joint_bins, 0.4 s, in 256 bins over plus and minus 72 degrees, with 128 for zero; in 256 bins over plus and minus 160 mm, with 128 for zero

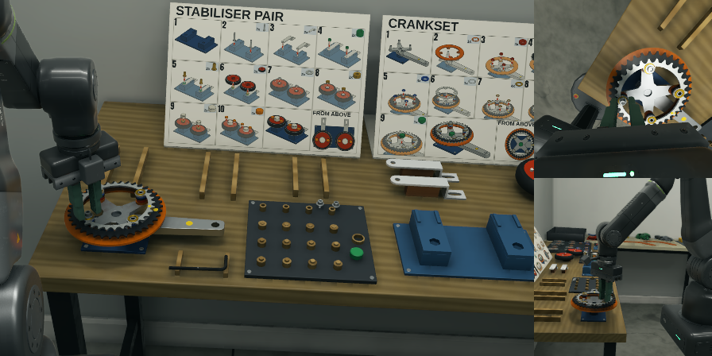R joints -1 27 112 0 41 -34, 412 -58 80, 0 0 -100, 58 -81 0, 19. Torso joints 478. Base. Camera -441 -231 737, 81 -11 -57, -10 -99 5

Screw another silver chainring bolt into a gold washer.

128 128 128 128 128 45 43 128 128 128 128
